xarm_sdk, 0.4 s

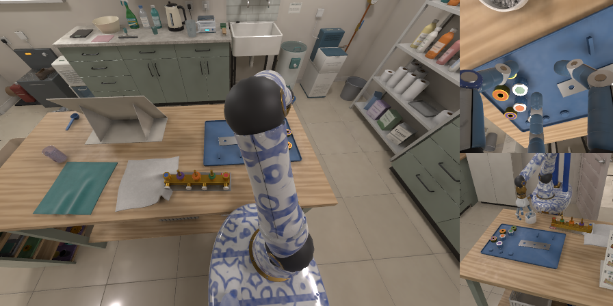R 465 -55 1006, 1 0 -100, 81 58 1, 51, tips 0 -34 147, 29 17 147, -29 17 147. Base. Head -4 54. Camera 13 146 1588, 59 -4 -81, -7 -100 0
arm.set_servo_cartesian([465.0, -54.8, 1006.5, 179.3, 0.3, 125.6])
arm.set_gripper_position(306)
arm.move_thumb(0.0, -33.7, 146.6)
arm.move_index(29.2, 16.9, 146.6)
arm.move_middle(-28.6, 16.9, 147.0)
base.move(0.0, 0.0, 0.0)
head.move(-4.0, 54.0)

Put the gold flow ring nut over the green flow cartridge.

arm.set_servo_cartesian([481.7, -129.6, 958.7, 179.9, 0.2, 121.1])
arm.set_gripper_position(307)
arm.move_thumb(0.0, -33.0, 146.5)
arm.move_index(28.9, 16.4, 146.4)
arm.move_middle(-28.1, 16.3, 146.8)
